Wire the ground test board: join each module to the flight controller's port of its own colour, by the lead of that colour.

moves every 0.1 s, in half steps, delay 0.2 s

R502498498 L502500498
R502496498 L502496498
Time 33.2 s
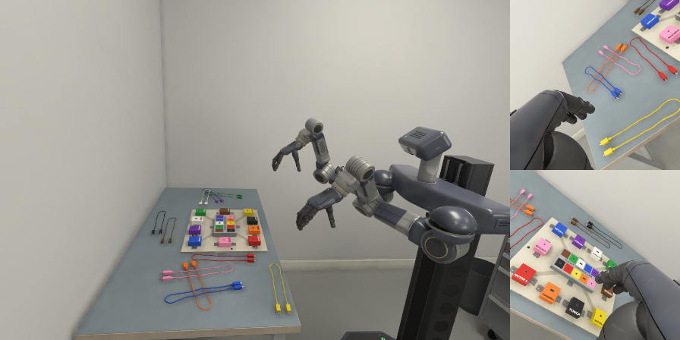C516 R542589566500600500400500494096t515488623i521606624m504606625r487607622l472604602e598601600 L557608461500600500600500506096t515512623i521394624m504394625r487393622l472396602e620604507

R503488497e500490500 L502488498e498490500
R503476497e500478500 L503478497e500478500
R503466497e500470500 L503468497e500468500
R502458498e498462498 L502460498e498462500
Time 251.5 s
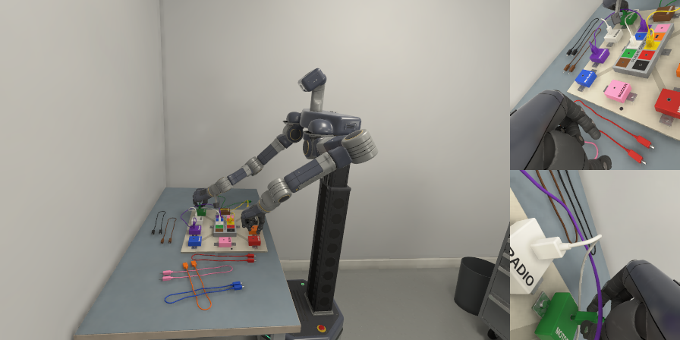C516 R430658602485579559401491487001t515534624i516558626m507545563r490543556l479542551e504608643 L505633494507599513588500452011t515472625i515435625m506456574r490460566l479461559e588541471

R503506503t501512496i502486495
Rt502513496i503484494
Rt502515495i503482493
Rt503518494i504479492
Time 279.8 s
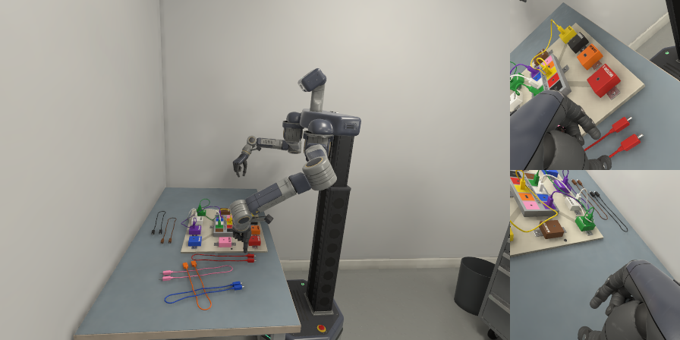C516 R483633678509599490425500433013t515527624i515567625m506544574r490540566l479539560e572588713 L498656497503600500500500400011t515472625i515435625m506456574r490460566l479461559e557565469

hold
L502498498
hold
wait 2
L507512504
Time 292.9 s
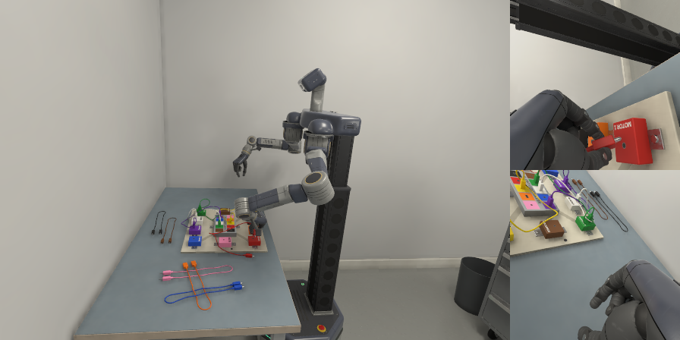C516 R483633678509599490426500433013t515527624i515567625m506544574r490540566l479539560e572588713 L506655532475585547418507443000t519464624i519441626m507455562r490457556l478458551e558579471

hold
L500482508496502499500
L499470522490506498500
L496484544480514496500t499481493e439474507
L492506564473520494500e405476520
L493522558475518494500e410490529
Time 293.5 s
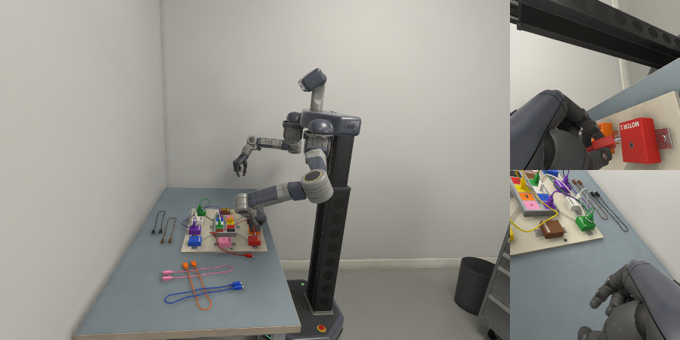C516 R483633678509599490426500433013t515527624i515567625m506544574r490540566l479539560e572588713 L506652534476586544417506445000t519464624i519441626m507455562r490457556l478458551e556576471

L497526540482512496500e437502527
L500516518492506500500e470506516
L503504503e493502505
hold
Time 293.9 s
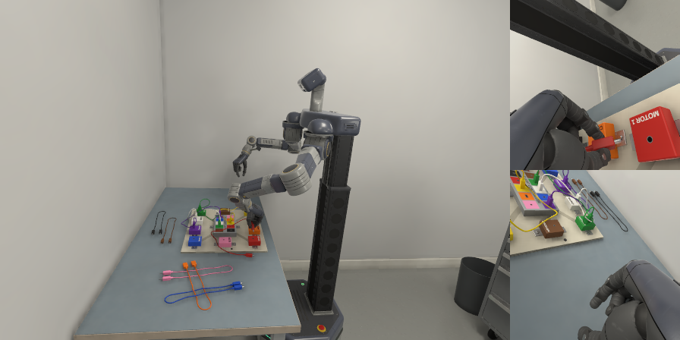C516 R483633678509599490426500433013t515527624i515567625m506544574r490540566l479539560e572588713 L504656545485594531411500455001t518464624i519441626m507455562r490457556l478458551e538574476

hold
hold
hold
L501518496
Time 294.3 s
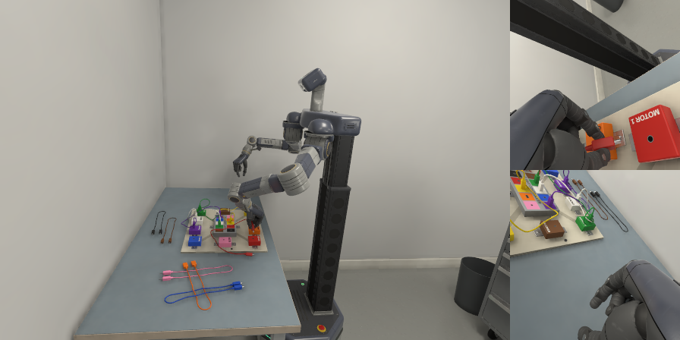C516 R484633678509599490426500433013t515527624i515567625m506544574r490540566l479539560e573588713 L505656546485594530410499456000t517464624i519441626m507455562r490457556l478458551e537574477

L502532492
L505520489502500500500
L505500485504500501500t502481493
L508492483503500503500
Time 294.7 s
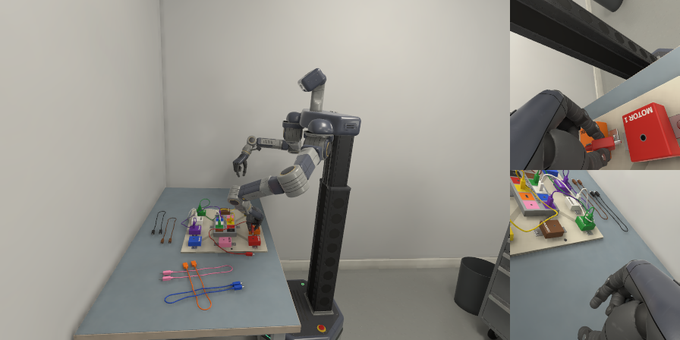C516 R483633678509599490426500433013t515527624i515567625m506544574r490540566l479539560e573588713 L504659545485594530410500456000t517464624i519441626m507455562r490457556l478458551e538576478

L510490484503500503500e517492489
L510492484505500503500e516494491
L510496484e518496492
L507498487502500500500e511498494
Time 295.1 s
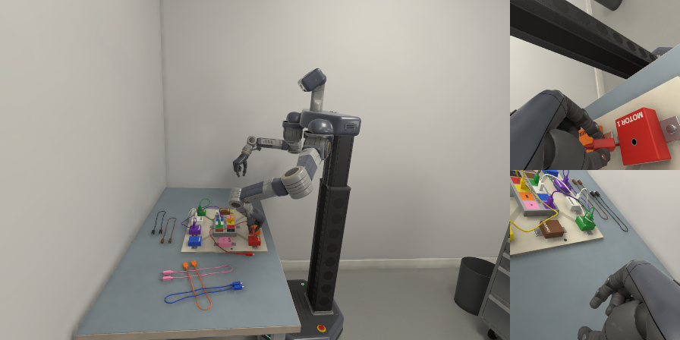C516 R483633678509599490426500433013t515527624i515567625m506544574r490540566l479539560e573588713 L506659542484593533410500456000t517464624i519441626m507455562r490457556l478458551e541576476

hold
Lt505481493
hold
hold
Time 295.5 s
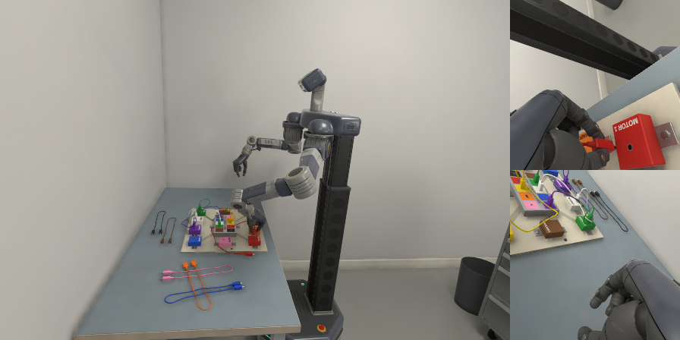C516 R483633678509599490425500433013t515527624i515567625m506544574r490540566l479539560e572589713 L507659540483592535410500456000t516463624i519441626m507455562r490457556l478458551e544576474

L502496498
L502484500502500500500
L501472496504496501500
L500470480512488503500
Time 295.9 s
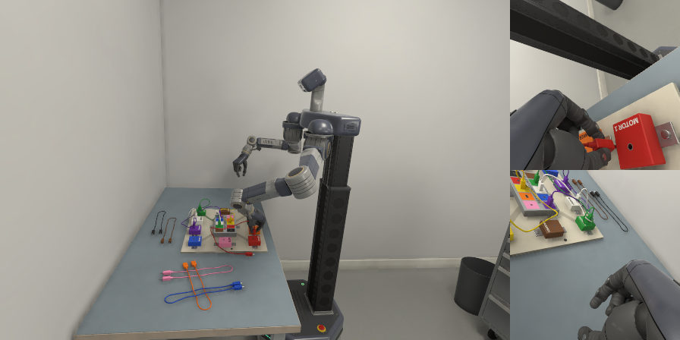C516 R483633678509599490426500433013t515527624i515567625m506544574r490540566l479539560e572588713 L507659540483592535410500456001t518464624i519441626m507455562r490457556l478458551e544575474

L502476466520480504500e563504483
L502488464521480505500e560510489
L502498472518484504500t500481493
L502502484
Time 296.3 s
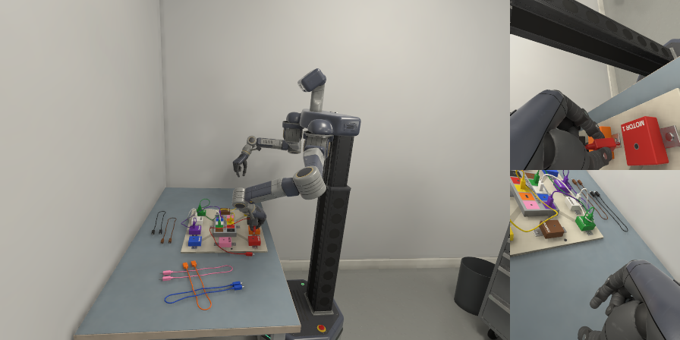C516 R483633678509599490426500433013t515527624i515567625m506544574r490540566l479539560e572588713 L506653536478589541414503448001t520464624i519442626m507455562r490457556l478458551e553575471

L501500496502498500500
hold
hold
hold
